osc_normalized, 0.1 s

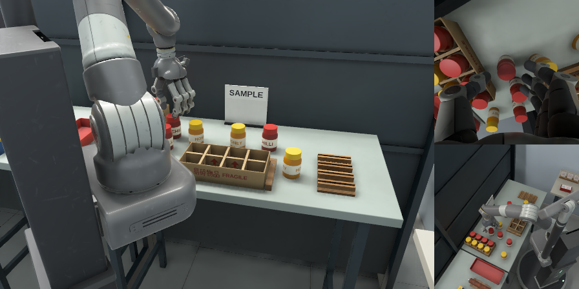R 367 447 117, 1 -4 -100, 29 -96 4, 65, tips 0 -45 176, 30 43 178, 0 43 178, -30 43 178. Camera -133 -603 591, 48 74 -48, 83 -55 -1

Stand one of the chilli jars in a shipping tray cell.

[0.000, -0.004, -0.039, 0.000, 0.000, 0.000, 0.27, 0.000, 0.052, 0.000, 0.000, -0.058, 0.000, 0.000, -0.056, 0.001, 0.000, -0.058, 0.000]
